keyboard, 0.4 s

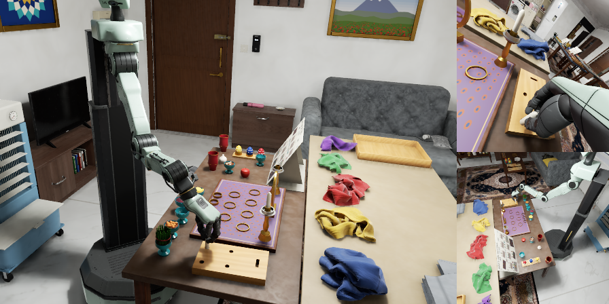R -39 784 1068, 0 100 0, 86 0 -50, 6, tips 20 42 148, 31 67 150, 9 68 150, -13 49 74. Base. Camera 1642, 2 39 92, 100 -5 0

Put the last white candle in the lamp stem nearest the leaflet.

> r10 w1 x6 ring 0 1 -4
